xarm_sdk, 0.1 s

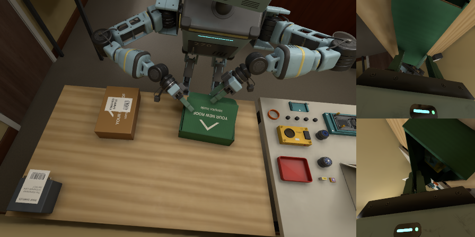R 531 -68 130, 52 77 -36, -57 -1 -82, 7. L 471 19 161, 35 -61 -71, 89 -1 45, 56. Base. Camera 954 -96 805, -48 -3 -88, -15 99 5
right.set_servo_cartesian([531.1, -68.4, 129.8, -113.8, 25.8, -44.6])
right.set_gripper_position(50)
left.set_servo_cartesian([470.8, 19.2, 160.5, 147.8, 32.5, 70.6])
left.set_gripper_position(433)
base.move(0.0, 0.0, 0.0)

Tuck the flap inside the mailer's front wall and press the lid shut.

right.set_servo_cartesian([532.1, -69.1, 128.8, -113.7, 26.4, -44.8])
right.set_gripper_position(11)
left.set_servo_cartesian([481.6, 19.8, 149.5, 147.7, 32.5, 70.5])
left.set_gripper_position(432)
base.move(0.1, 0.0, 0.0)
